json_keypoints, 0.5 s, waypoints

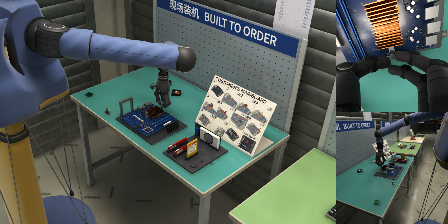R 697 -299 58, 1 1 -100, 37 93 1, 0, tips 0 -14 159, 15 14 161, -15 3 157. Base. Camera -777 -1670 1309, 62 56 -54, 67 -74 1
{"arm": {"points": [696.7, -300.4, 178.0, 693.6, -308.0, 57.8, 701.1, -289.4, 58.1], "thumb": [0.0, -13.9, 158.7], "index": [15.2, 14.3, 160.9], "middle": [-15.2, 3.2, 157.2]}, "base": [0.0, 0.0, 0.000]}

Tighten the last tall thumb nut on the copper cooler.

{"arm": {"points": [691.3, -305.6, 178.3, 681.6, -306.2, 58.3, 701.2, -302.2, 58.3], "thumb": [0.0, -7.9, 155.7], "index": [15.2, 4.2, 156.9], "middle": [-15.2, 3.0, 157.0]}}
